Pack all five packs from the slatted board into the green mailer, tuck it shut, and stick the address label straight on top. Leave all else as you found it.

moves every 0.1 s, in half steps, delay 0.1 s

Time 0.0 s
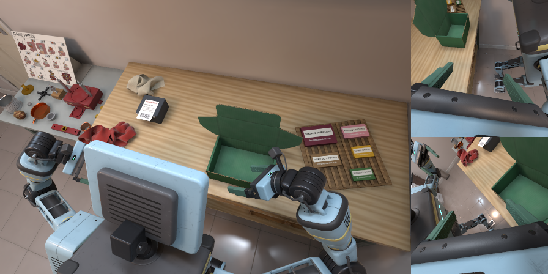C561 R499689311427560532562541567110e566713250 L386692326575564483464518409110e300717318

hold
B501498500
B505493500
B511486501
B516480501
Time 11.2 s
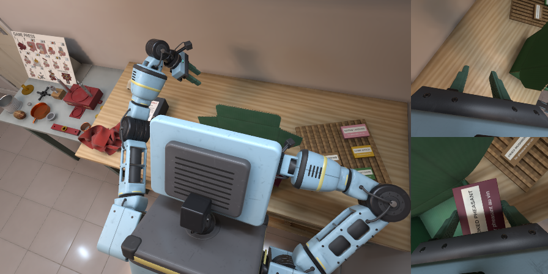C561 R531729337520593530585499447089e593684289 L463699425554584502504500400046e404691364

R397500548500474502500e430490572
R401500546502474500500
R421498536502478500500
R443498525500484500500
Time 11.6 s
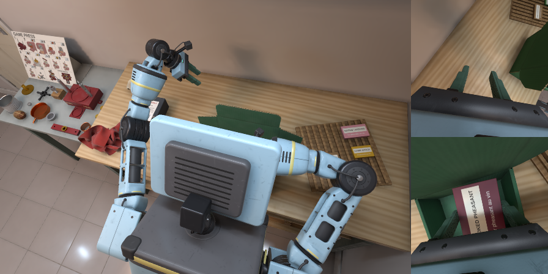C561 R509729347513593533594499465089e577682305 L463699425554584502504500400046e404691364

R470498515500492502500
hold
hold
hold
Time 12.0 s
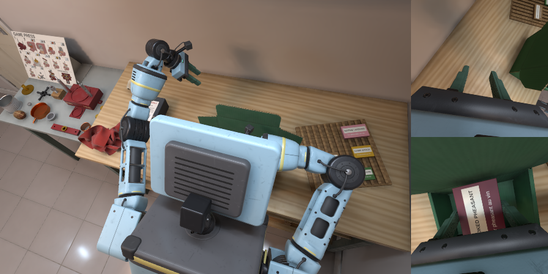C561 R503729350510594534595500470089e571682310 L463699425554584502504500400046e404691364

R500522500
R502548498
R502570496
R502580496
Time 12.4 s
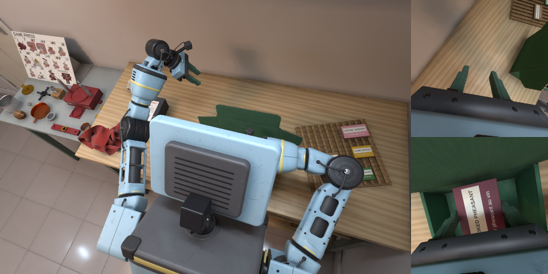C561 R503736350511593534595500469089e571685310 L463699425555584502504500400046e404691364

R502580496e500538508
R502572496e502530506
R500550498e500526504
R500528498500498500512
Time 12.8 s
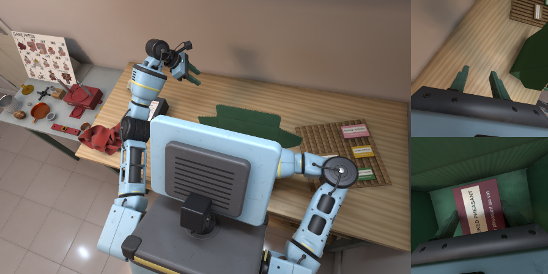C561 R504753349511593534595500469089e572693312 L463699425554584502504500400046e404691364

R500512500
hold
hold
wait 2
R500482500
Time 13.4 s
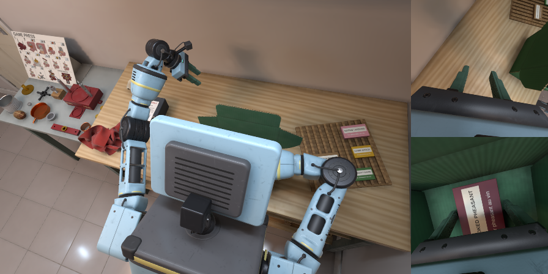C561 R504755349510593534595500470101e572696312 L463699425555584502504500400046e404691364

R500460500
R500432500
R502412500
R510406496500494500500e508446480
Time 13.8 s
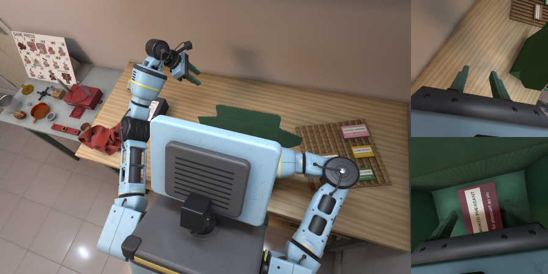C561 R504747349510593534595500470101e573692311 L463699425555584502504500400046e404691364

R526414489500486500497
R554444479500472500500
R577478470500460500496
R587496468502456500500
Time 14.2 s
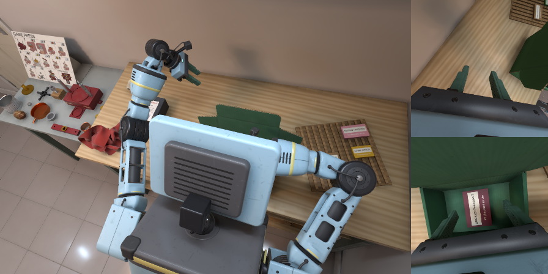C561 R510729346506593535598500482098e580684303 L463699425555584502504500400046e404691364

R587500466502454500497
R585500464500452500500
R587498466500454500497
R587500466500454500500e549528389
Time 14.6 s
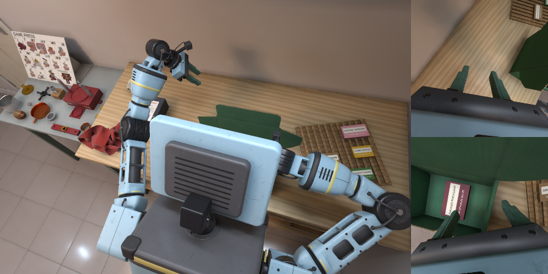C561 R529729339493593536599501517093e599691282 L463699425555584502504500400046e404691364

R587500464500452500497e541524385
R587498464502452500500
R587498464502454500497
R587500466500454500500
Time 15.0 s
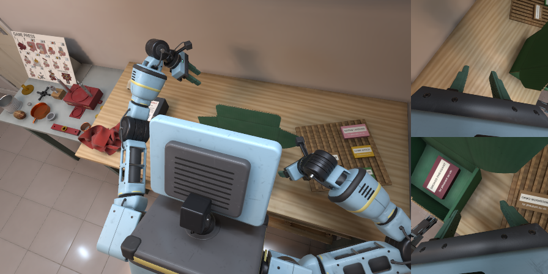C561 R549728331480593532586501551087e608697257 L463699425555584502504500400046e404691364

R585502470500452500500
R582506480500452498500
R576508490500454498497
R570510506502454500500
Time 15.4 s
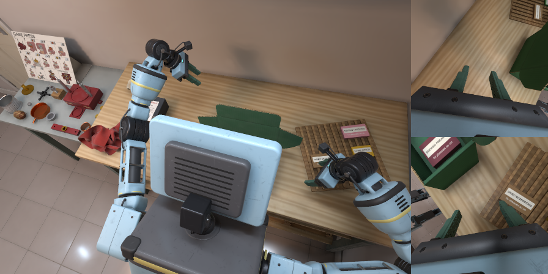C561 R568729325470592524563501578084e610701243 L463699425555584502504500400046e404691364

R565514523502452500500
R557520541500452500500
R549526557500454498500e496496576
R546528569500454498500e488494590
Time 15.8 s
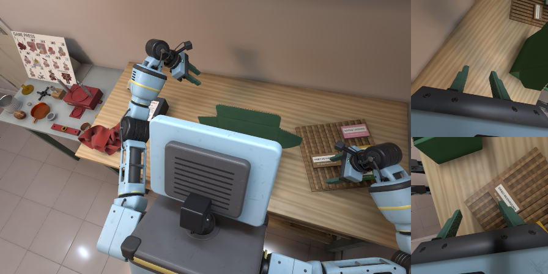C561 R582732329462592512532500595081e609703249 L463699425554584502504500400046e404691364

R544526573500454498500e480500598
R533522561500462498500e476504587
R521516544500474498500
R511510524
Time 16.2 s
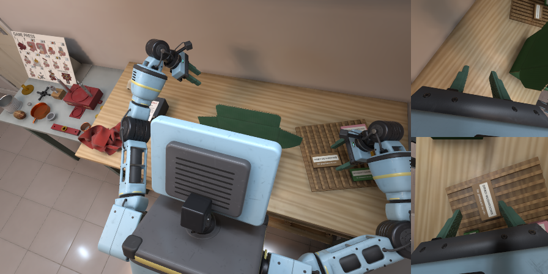C561 R591737344460591499499500600081e606703269 L463699425554584502504500400046e404691364

R504508506500496498500
hold
hold
hold
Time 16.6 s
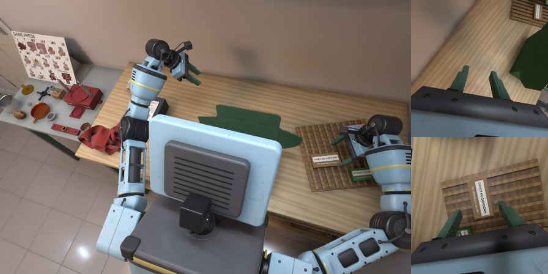C561 R592739346460592497493500600081e604703273 L463699425554584502504500400046e404691364

hold
R492514502
R484530502
R480540502
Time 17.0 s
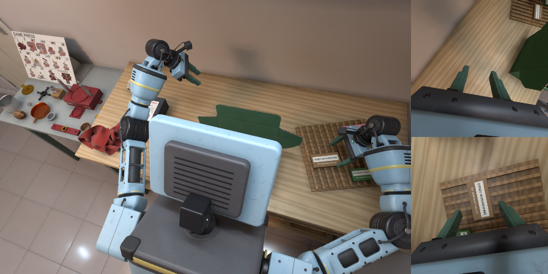C561 R591741347460592497493500600081e604703273 L463699425555584502504500400046e404691364

R480542500
R482538500
R486532500
R490524500
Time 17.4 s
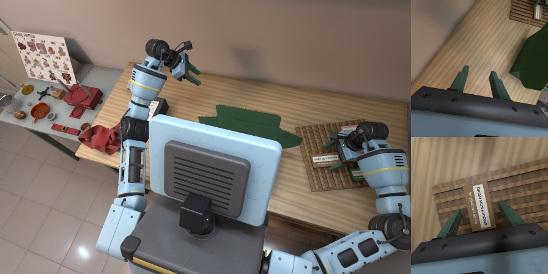C561 R587749347460592497493500600081e604707272 L463699425554584502504500400046e404691364

R492520498
hold
hold
R500500500500500500468
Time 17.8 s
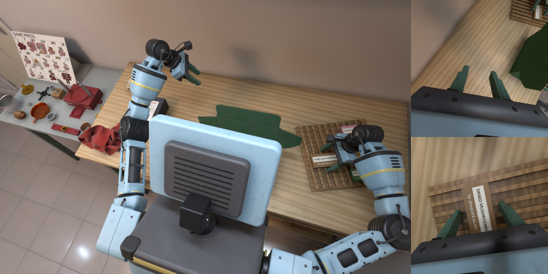C561 R586753347460592497494500600081e605709271 L463699425554584502504500400046e404691364

hold
hold
hold
hold
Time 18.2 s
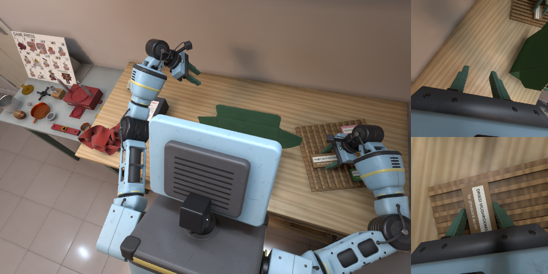C561 R586753347460592497494500600056e605709271 L463699425555584502504500400046e404691364

hold
R500482500
R498462500500502500490
R488438494
R474424483500504500500
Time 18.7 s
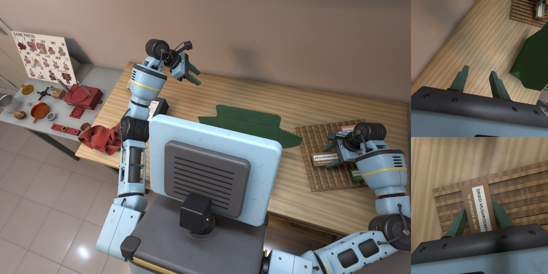C561 R585747346460592498494500600056e605707272 L463699425554584502504500400046e404691364

R449434463500506502500
R429456448500510502500e515482450
R417468444500512502500
R411470448500512502500
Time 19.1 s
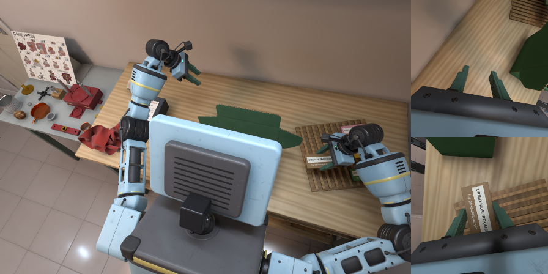C561 R573734338461592501500500600056e607703265 L463699425555584502504500400046e404691364

R405474460500512502500
R399478474498512502500
R396486492498514502500
R394490508500514502500e485486550
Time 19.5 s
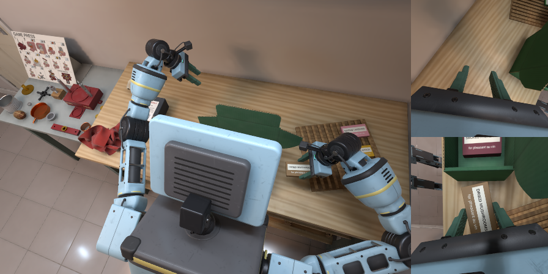C561 R552729330461592504510500599056e608701261 L463699425554584502504500400046e404691364

R394494522500512500500e480486566
R397498532500512500500e472484577
R399502536500512502500e464486581
R401498538502512502500e458486581
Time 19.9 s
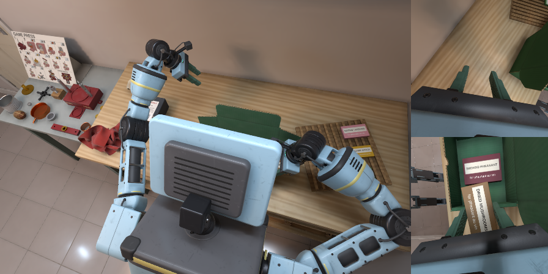C561 R529728335461592507520500598056e603698275 L463699425554584502504500400046e404691364

R401500538502512500500e452488581
R403500538500510500500e446486579
R421500532500508502500e453484561
R445500523502506502500
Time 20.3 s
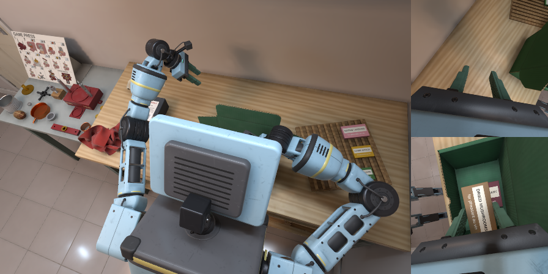C561 R507728343462592510528501596056e592695293 L463699425555584502504500400046e404691364

R474500511502504500500
R494500502
hold
hold
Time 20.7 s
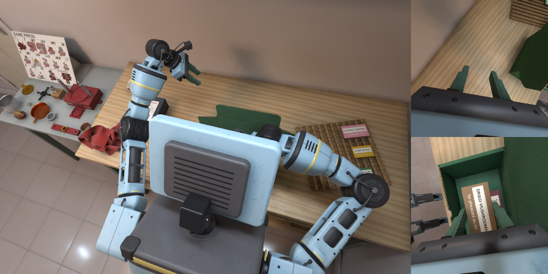C561 R502728345462592512530500595056e587693299 L463699425554584502504500400046e404691364

R500518500
R498540500
R498562502
R498574502
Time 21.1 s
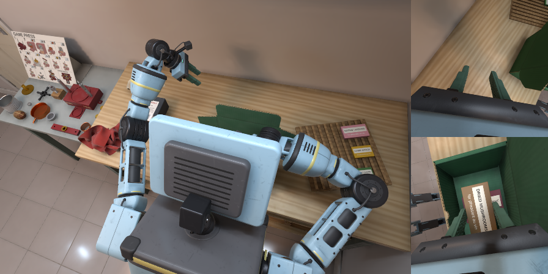C561 R502734345462592512530500595056e587695299 L463699425555584502504500400046e404691364

R498572500
R500562500
R500542500
R500524498500500500514
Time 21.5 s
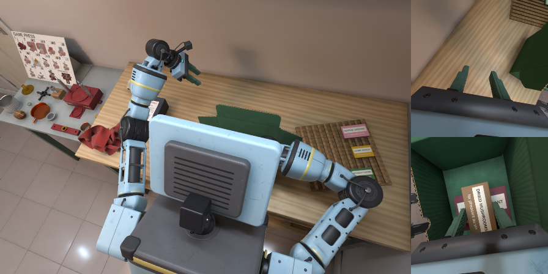C561 R502749346462592512530500595056e588704299 L463699425554584502504500400046e404691364

R500510500
R500504500
hold
hold
hold
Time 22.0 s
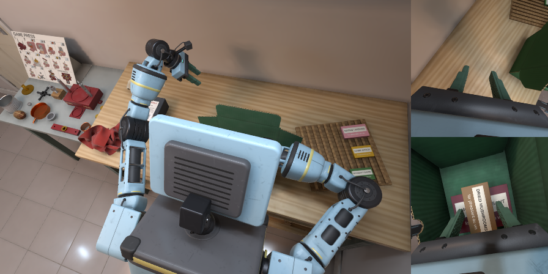C561 R502751346462592512530500595070e588706299 L463699425555584502504500400046e404691364

R500480500e500484500
R500458500e500472500
R500432500e496462502
R504414498500502500500e498456498
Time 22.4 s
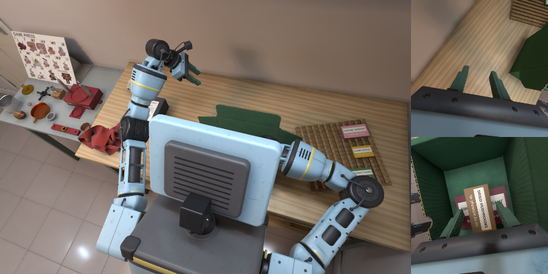C561 R502745345462592512530500595070e588702299 L463699425554584502504500400046e404691364

R524418487500514500500e515458478
R545438475500528502503e533466453
R561466463500538502500
R571488458500544500500
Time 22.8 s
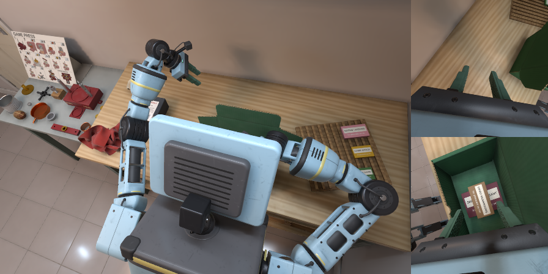C561 R509729342464591518544500590073e592694294 L463699425555584502504500400046e404691364

R573498456500546500500
R573498456500548502503
R575498456500548502500
R575498456500546500500
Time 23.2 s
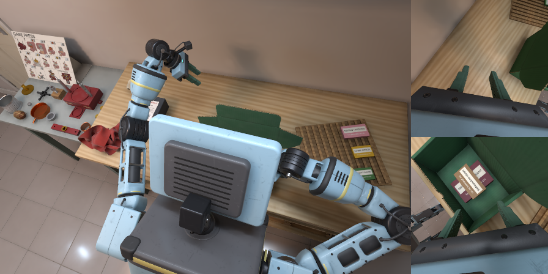C561 R525728332472591530573500568076e602693276 L463699425555584502504500400046e404691364

R575500456500546500500
R575500458500546500503e520504410
R575500468500546500500e512504420
R572502480500546500500e507508438
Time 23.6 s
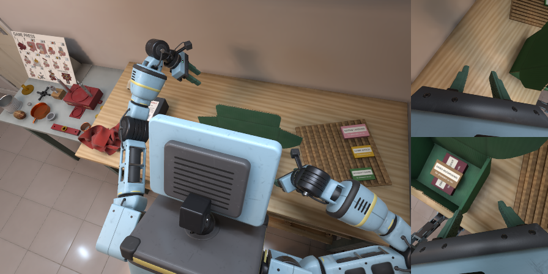C561 R542728323484591539592500538079e608695255 L463699425555584502504500400046e404691364

R570504494500548500500
R570504506500548498500
R569508522500546498500
R567508536502546500500
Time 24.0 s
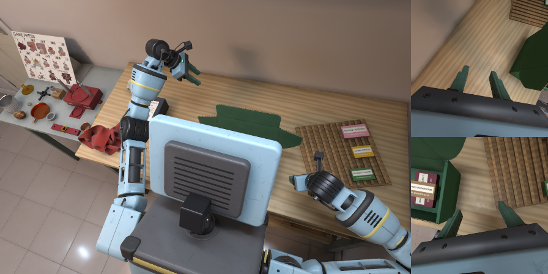C561 R557729322499591542600500502079e609697245 L463699425555584502504500400046e404691364

R565510549502548498500
R563510557500548498500
R561510563500546498500e495492548
R561512563502546498500
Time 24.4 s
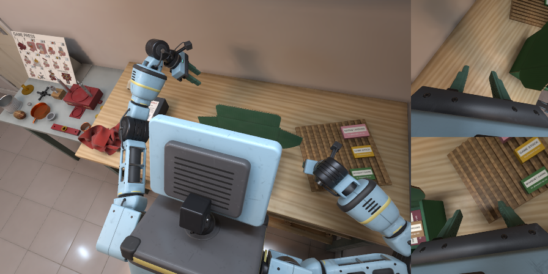C561 R572731334514590540594500466079e609698250 L463699425554584502504500400046e404691364

R561510563502548498500
R561510563502548498500
R561512563502546498500
R561510561502546498500
